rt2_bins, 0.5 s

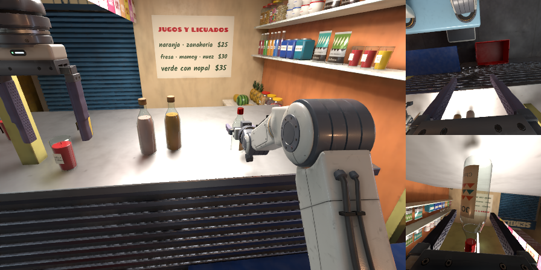R 970 -232 113, 98 -7 -18, 7 100 0, 80. L 574 204 279, 0 0 -100, 0 100 0, 80. Camera 252 -10 416, 90 -9 -42, -10 -99 0

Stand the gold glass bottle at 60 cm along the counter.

0 101 135 165 128 127 130 0 128 128 128 128 128 128 0
